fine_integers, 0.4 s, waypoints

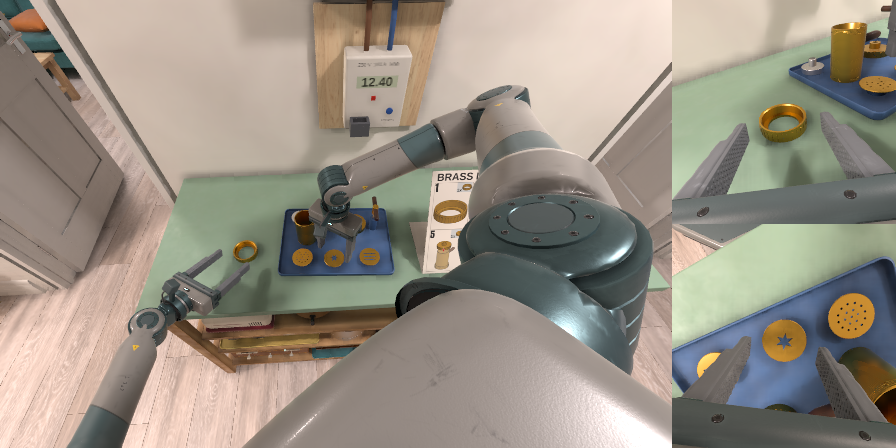R 441 -370 900, 1 0 -100, 97 25 1, 80. L 628 -140 880, 31 -90 -31, -94 -33 1, 88. Base. Head -44 52. Camera 110 -55 1610, 44 -43 -79, -69 -72 0
44052,-37046,90000,19147,24818,111,7971,62799,-14025,88008,17182,-12170,12380,8800,0,0,0,-7668,9064

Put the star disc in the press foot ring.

44047,-36752,86748,19219,24894,-18,7971,65009,-19627,85729,17295,-12093,12550,8800,4,1,-1,-7660,9062
